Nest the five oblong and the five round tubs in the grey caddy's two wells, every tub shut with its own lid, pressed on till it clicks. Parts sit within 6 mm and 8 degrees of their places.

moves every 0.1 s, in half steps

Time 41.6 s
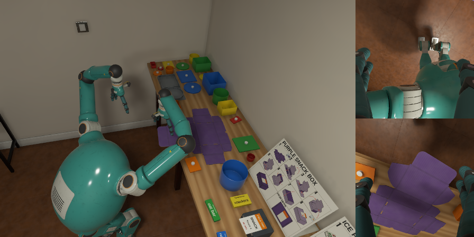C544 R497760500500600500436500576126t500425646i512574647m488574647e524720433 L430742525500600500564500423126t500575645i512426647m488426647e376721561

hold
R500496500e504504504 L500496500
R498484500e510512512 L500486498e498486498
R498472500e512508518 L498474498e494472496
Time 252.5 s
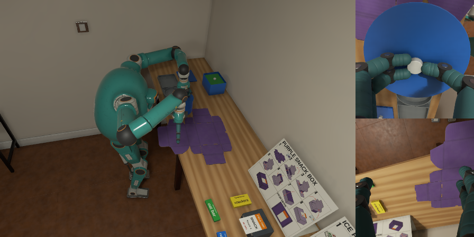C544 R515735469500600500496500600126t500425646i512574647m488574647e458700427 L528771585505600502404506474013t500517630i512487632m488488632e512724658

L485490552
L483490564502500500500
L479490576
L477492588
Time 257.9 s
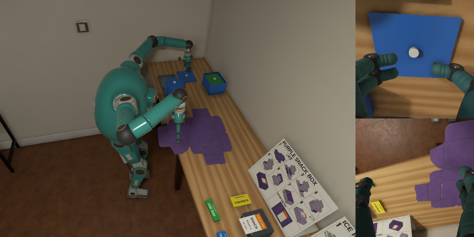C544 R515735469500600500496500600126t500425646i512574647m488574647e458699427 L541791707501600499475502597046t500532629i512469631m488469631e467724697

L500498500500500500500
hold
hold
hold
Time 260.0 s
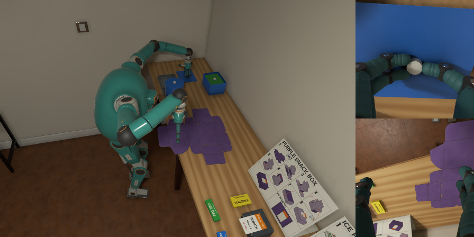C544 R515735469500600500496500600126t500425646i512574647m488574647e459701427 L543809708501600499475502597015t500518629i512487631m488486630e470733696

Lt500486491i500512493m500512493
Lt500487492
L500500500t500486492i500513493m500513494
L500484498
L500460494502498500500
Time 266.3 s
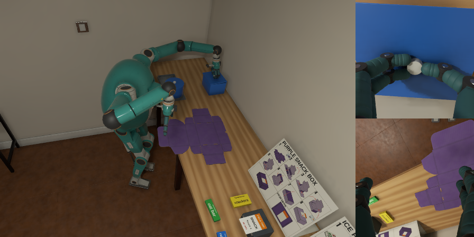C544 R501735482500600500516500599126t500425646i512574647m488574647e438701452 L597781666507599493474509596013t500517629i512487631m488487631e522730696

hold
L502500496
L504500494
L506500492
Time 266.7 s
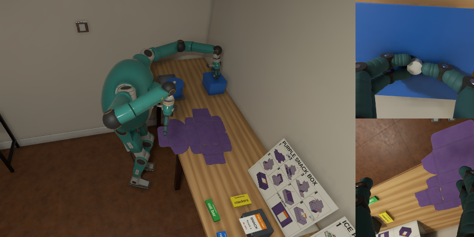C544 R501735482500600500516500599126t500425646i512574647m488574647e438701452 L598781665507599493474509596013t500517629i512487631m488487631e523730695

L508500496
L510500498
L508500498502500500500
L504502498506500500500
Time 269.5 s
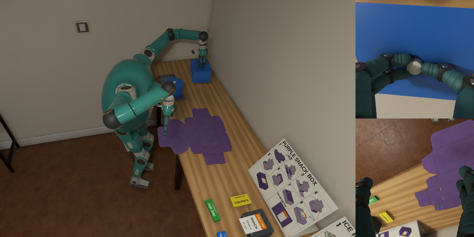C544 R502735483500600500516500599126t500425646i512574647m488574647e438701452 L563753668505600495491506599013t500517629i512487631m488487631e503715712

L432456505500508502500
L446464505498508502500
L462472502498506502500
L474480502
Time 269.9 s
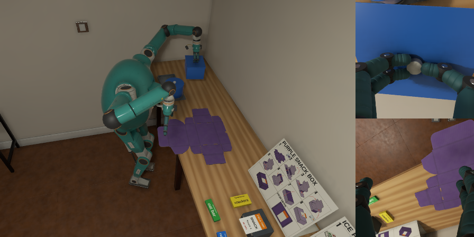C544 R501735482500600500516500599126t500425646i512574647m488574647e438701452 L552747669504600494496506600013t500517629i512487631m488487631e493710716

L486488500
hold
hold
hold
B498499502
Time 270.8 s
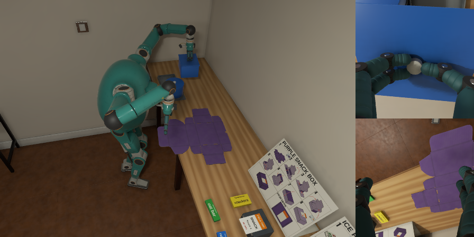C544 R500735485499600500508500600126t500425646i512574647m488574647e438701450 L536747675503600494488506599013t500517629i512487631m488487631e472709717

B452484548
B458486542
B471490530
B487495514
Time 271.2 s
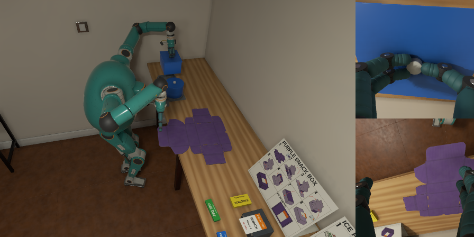C544 R492735489500600500497500600126t500425646i512574647m488574647e436701447 L505746681505600495477506597013t500517629i512487631m488487632e437709716

hold
hold
hold
hold
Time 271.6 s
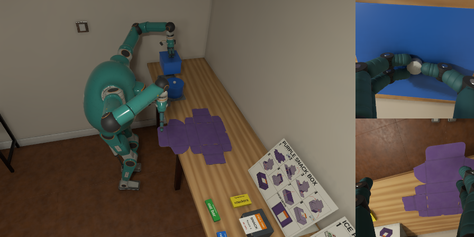C544 R493735490500600500495500600126t500425646i512574647m488574647e436701446 L504747682504600495475506597013t500517629i512487631m488487632e436709716

hold
hold
hold
hold
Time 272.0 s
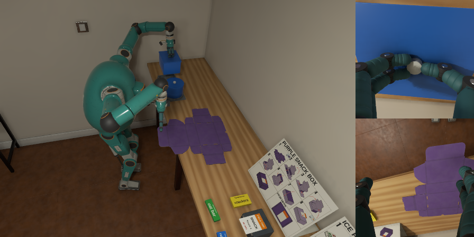C544 R492735489500600500495500600126t500425646i512574647m488574647e436701446 L503746682504600495475506597013t500517629i512487631m488487632e436709716

hold
L496506500
L494518504
L496532504
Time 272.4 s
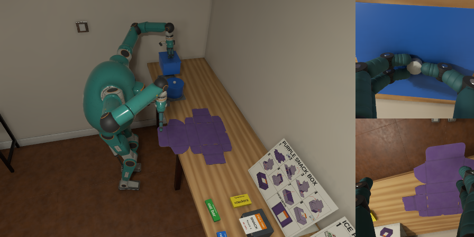C544 R492735489500600500495500600126t500425646i512574647m488574647e436701446 L503749682504600495475506597013t500517629i512487631m488487632e434709716

L496544502500498500500
L498556500
L498562500
L500560500
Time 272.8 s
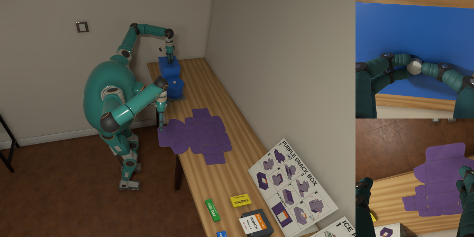C544 R492735489500600500495500600126t500425646i512574647m488574647e436701446 L503761683504600495474506596013t500517629i512487631m488487631e432711717

L500550500
L498536498
L498522498
L498510500
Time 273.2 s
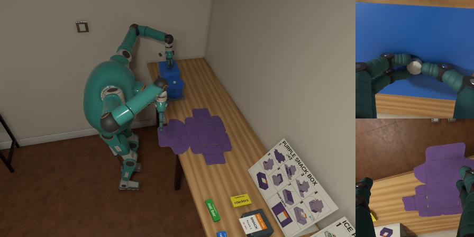C544 R492735489500600500495500600126t500425646i512574647m488574647e436701446 L503771683504600495474506596013t500517629i512487631m488487632e432712718

L500500500
hold
hold
hold
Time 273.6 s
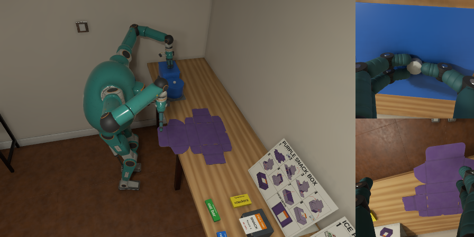C544 R492735489500600500495500600126t500425646i512574647m488574647e436701446 L503771683504600495474506596013t500517629i512487631m488487632e432713718

hold
hold
L500494500
hold
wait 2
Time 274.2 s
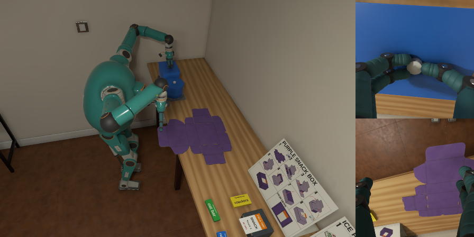C544 R492735489500600500495500600126t500425646i512574647m488574647e436701446 L503771683504600495474506596013t500517629i512487631m488487632e432713718

L498484500
L498470500
L500454500
L500442500
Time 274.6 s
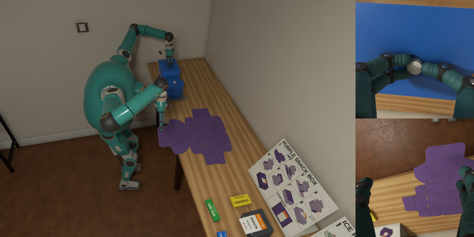C544 R492735489500600500495500600126t500425646i512574647m488574647e436701446 L503764683504600495474506596013t500517629i512487631m488487632e432711717

L500426500
L500418500
L500436498498500498500
hold
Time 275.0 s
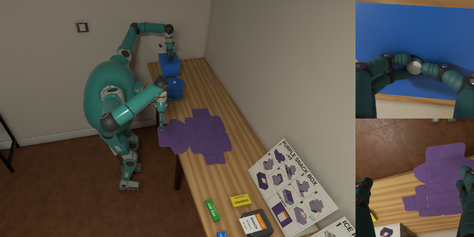C544 R492735489500600500495500600126t500425646i512574647m488574647e436701446 L503751683505600494474507596013t500517629i512487631m488487631e433710717

L498532498
L498580498
L498594500
L498584500
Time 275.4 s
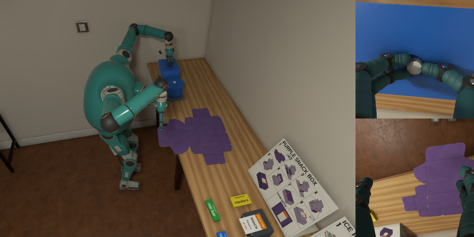C544 R492735489500600500495500600126t500425646i512574647m488574647e436701446 L502768683505600494474507596013t500517629i512487631m488487631e431711718

L498568500498500500500
L500554500
L500538498
L500526498
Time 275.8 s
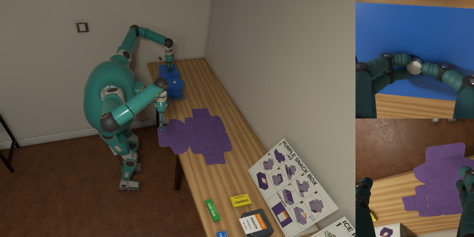C544 R492735489500600500495500600126t500425646i512574647m488574647e436701446 L503779683505600493474508596013t500517629i512487631m488487631e432714718

L498514500
L498506500
hold
hold
hold
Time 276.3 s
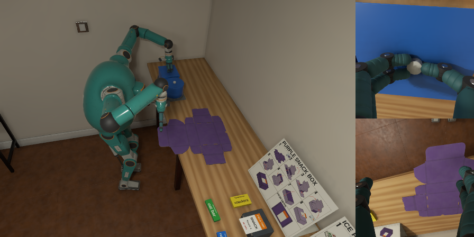C544 R492735489500600500495500600126t500425646i512574647m488574647e436701446 L503781683505600493474508596013t500517629i512487631m488487631e432715718

L500500500t500493496i500507496m500507496
L500498500t500500501i500501500m500501500
L500494500t500502500i500498500m500498500
L500488500t500503500i500497500m500497500
L500470498t500504499i500495499m500496499
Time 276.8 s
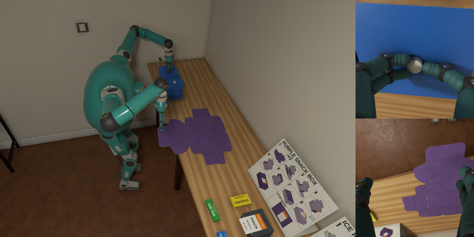C544 R492735489500600500495500600126t500425646i512574647m488574647e436701446 L503780682505600493474508596017t500519630i512486632m488485632e432715718

L500456494t500507500i500491500m500491500
L500452474t500514500i500484499m500484499e508486496
L499452450t500511501e524494494
L499454432m500492499
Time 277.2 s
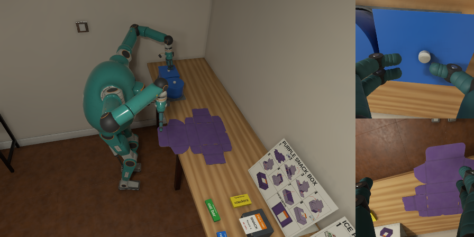C544 R492735489500600500495500600126t500425646i512574647m488574647e436701446 L502770677505600493474508596042t500531630i512472631m488472631e434713717

L499458422t500502501i500497500
L501462422
L501464430t500499499
L499472446t500499499
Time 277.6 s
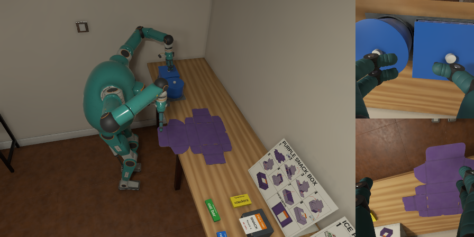C544 R492735489500600500495500600126t500425646i512574647m488574647e436701446 L502762662505600493474508596047t500533630i512469631m488469630e445715715

L500482462
L500490480
hold
hold
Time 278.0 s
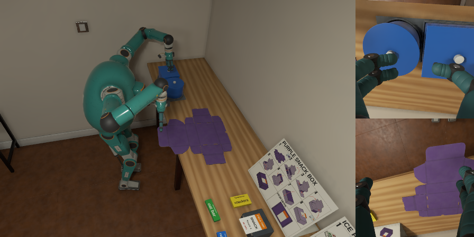C544 R492735489500600500495500600126t500425646i512574647m488574647e436701446 L502758655505600493474508596046t500532629i512469631m488469630e450716713

hold
hold
hold
hold
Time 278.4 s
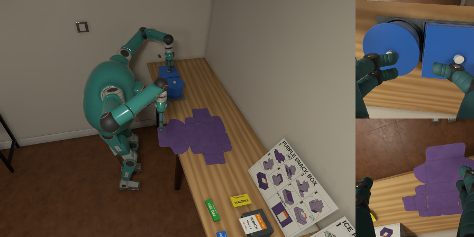C544 R492735489500600500495500600126t500425646i512574647m488574647e436701446 L502758655504600493474508596046t500532629i512469631m488469630e450716713

hold
hold
hold
hold
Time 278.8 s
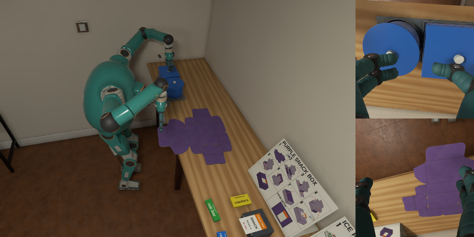C544 R492735489500600500495500600126t500425646i512574647m488574647e436701446 L502758655504600493474508596046t500532629i512469631m488469630e450716713

done
